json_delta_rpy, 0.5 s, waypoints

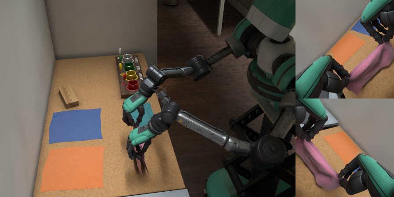R 640 58 915, -1 0 -100, 97 24 -1, 0, tips 15 35 123, 25 47 125, 4 53 125, -13 47 121, -27 49 109. L 636 224 917, -1 0 -100, -97 25 1, 0, tips 14 -42 123, 23 -52 126, 4 -57 124, -12 -49 122, -28 -71 109. Base. Camera 732 1127 1763, -11 -82 -56, -99 15 -1

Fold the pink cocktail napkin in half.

{"right": {"position": {"x": 0.0, "y": 0.0, "z": -0.1}, "thumb": {"thumb_x": 2.2, "thumb_y": 16.7, "thumb_z": -5.8}, "index": {"index_x": -5.1, "index_y": -10.5, "index_z": -4.7}, "middle": {"middle_x": 0.2, "middle_y": -5.3, "middle_z": -2.5}, "ring": {"ring_x": 0.0, "ring_y": -0.1, "ring_z": 0.0}, "little": {"little_x": 0.0, "little_y": 0.5, "little_z": 0.0}}, "left": {"position": {"x": 0.0, "y": 0.3, "z": -0.2}, "thumb": {"thumb_x": 2.9, "thumb_y": -13.6, "thumb_z": -5.4}, "index": {"index_x": -2.8, "index_y": 13.4, "index_z": -5.4}, "middle": {"middle_x": 0.1, "middle_y": 1.4, "middle_z": -0.6}, "ring": {"ring_x": 0.0, "ring_y": -0.5, "ring_z": 0.0}, "little": {"little_x": 0.0, "little_y": 0.8, "little_z": 0.0}}, "base": {"forward": -0.1, "left": 0.0, "turn_left": 0.0}}
